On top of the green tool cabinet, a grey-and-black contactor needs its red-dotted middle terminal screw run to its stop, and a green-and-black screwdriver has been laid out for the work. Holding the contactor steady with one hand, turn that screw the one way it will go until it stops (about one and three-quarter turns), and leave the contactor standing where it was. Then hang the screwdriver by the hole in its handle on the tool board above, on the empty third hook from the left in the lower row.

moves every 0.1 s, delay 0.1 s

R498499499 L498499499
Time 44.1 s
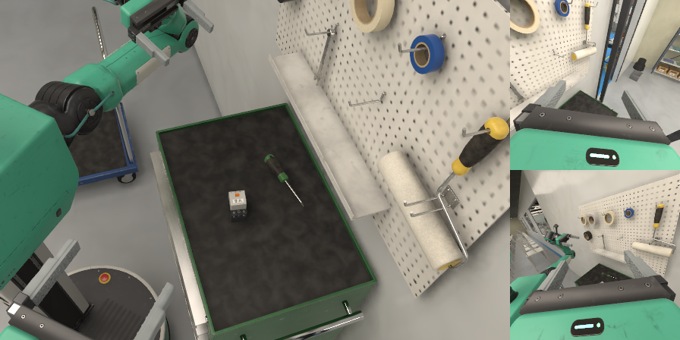C555 R469614299539506592592504461110e409692227 L476642422574529440436506424110e456699507

R498502499 L498502500
R498509499e500510500 L498508500e500510500
R498517499e500518500 L498516500e500518500
R498524500e500524500 L498523499e501524499
R498522500e500524500 L499523499e501524499
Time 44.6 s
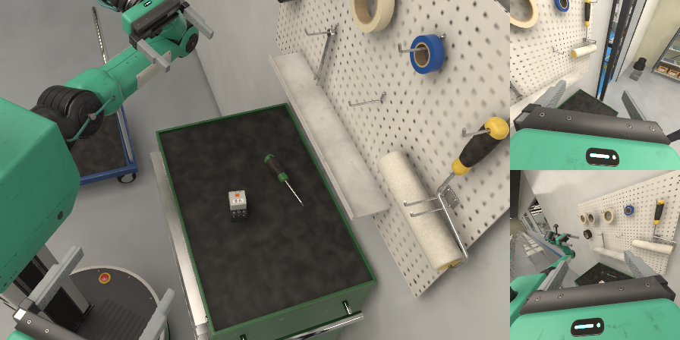C555 R469620299539507592592504461110e409696227 L476647422574529440436506424110e456703507

R498522499e501523501 L498522499e500523500
R497520499e501522501 L498520500e500521500
R497520500e501521500 L497520500e500521500
R498516500e502518501 L498516499e498516502
R498509499e502511501 L498509499e498508502
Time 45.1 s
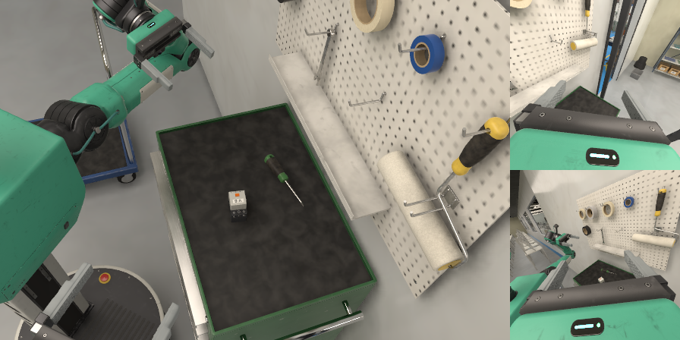C555 R469632299539507592592504461110e409708227 L476660422574529440436506424110e456716507

R498502499
hold
R498499500
hold
R498500500500500500460 L499499500500500500460
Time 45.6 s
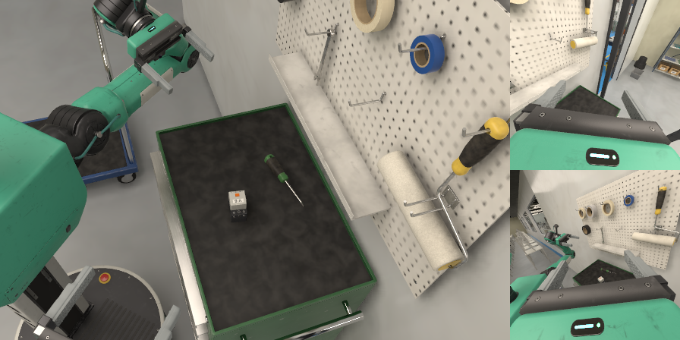C555 R469633299539507592592504461110e409711227 L476661422574529440436506424110e456718507

R499504503499500499460 L504500501500500500460
R500509508499499497460 L511503502500500500460
R503518517497499494467 L522509506501500500477
R506528526495498491500 L532516510502500501500
R507534533495498489500 L534527513505500503500
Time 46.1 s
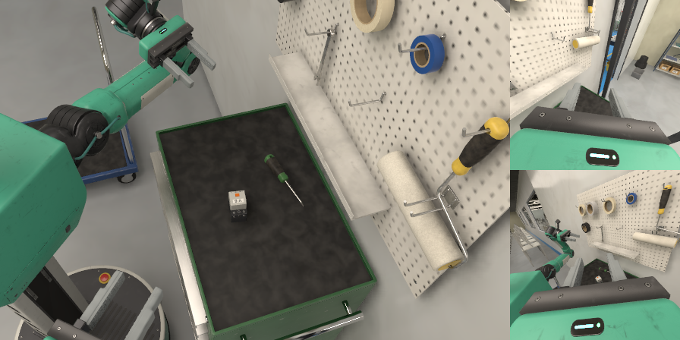C555 R471638304538508592592497462046e410714228 L483663424574530440435507424056e457722506

R507538536494498489500 L529538515507500505500
R506538536494497488500 L522546516509501506500e494541489
R506538536494497488500 L516550516511501506500
R506538536494497488500 L513553516511501507500
R507538535494497488500 L510554515511501507500e481537490
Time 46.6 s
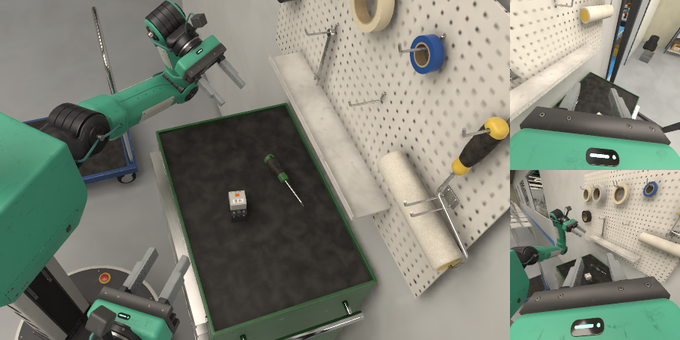C555 R476659324536511593591474468046e415727235 L498686431570546445433513427056e455743500

R507538535494497488500 L508554515511501507500e470530497
R507538535494497488500 L506554515511501507500e460521505
R506538536494497488500 L503555515511502508500e459518505
R506538536494497489500 L500555515511502508500e457513506
R507538535494497489500 L498555514511502508500e458512504
